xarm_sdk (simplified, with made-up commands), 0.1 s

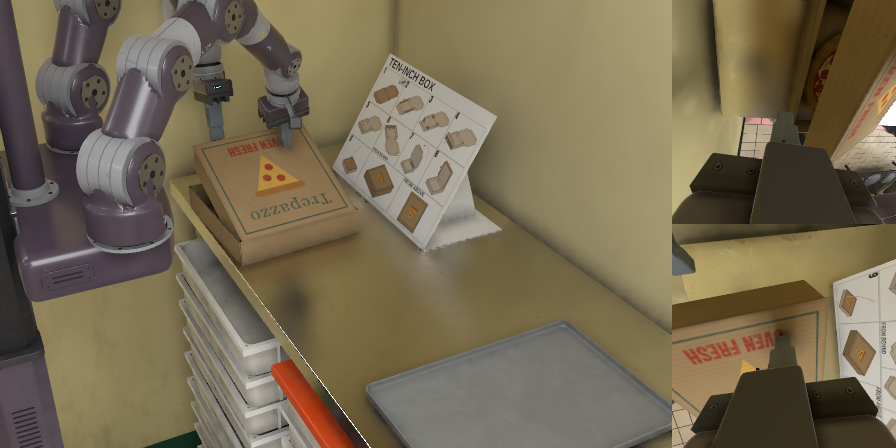R 477 201 1046, 15 35 -93, 99 3 17, 0. L 366 325 1032, 0 -22 -98, 5 -98 22, 0. Base. Camera -143 -1357 1788, 37 79 -49, 90 -43 0
right.set_servo_cartesian([476.8, 201.3, 1045.9, 169.7, -19.9, 95.4])
right.set_gripper_position(0)
left.set_servo_cartesian([365.7, 325.5, 1031.9, 167.5, 0.5, 2.6])
left.set_gripper_position(0)
base.move(0.0, 0.0, 0.0)

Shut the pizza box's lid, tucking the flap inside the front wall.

right.set_servo_cartesian([477.6, 203.9, 1040.8, 170.0, -19.4, 95.3])
right.set_gripper_position(2)
left.set_servo_cartesian([365.9, 325.5, 1031.6, 167.6, 0.6, 2.6])
left.set_gripper_position(3)
base.move(0.0, 0.2, 0.0)
